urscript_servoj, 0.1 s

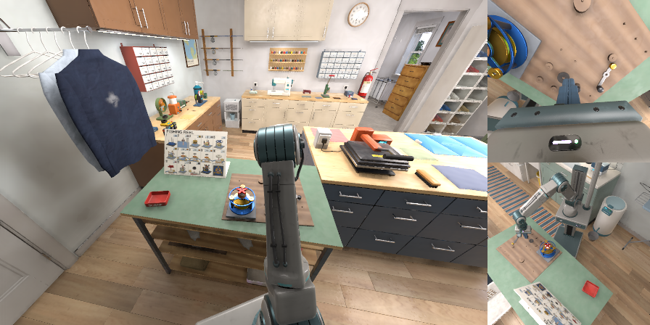R joints 9 34 -25 91 16 58 -60, 561 -241 976, 0 1 -100, 36 -93 -1, 0. Torso joints 509. Base. Camera 22 124 1540, 78 -26 -57, -31 -95 0
servoj([0.1617, 0.5942, -0.4276, 1.5881, 0.2863, 1.0200, -1.0471])
rq_move(255)
set_torso([0.509])
set_base([0.000, 0.000, 0.0000])

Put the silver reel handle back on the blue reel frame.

servoj([0.1608, 0.6425, -0.5192, 1.5805, 0.3705, 1.0150, -0.7097])
rq_move(172)
set_base([0.000, 0.000, -0.0004])
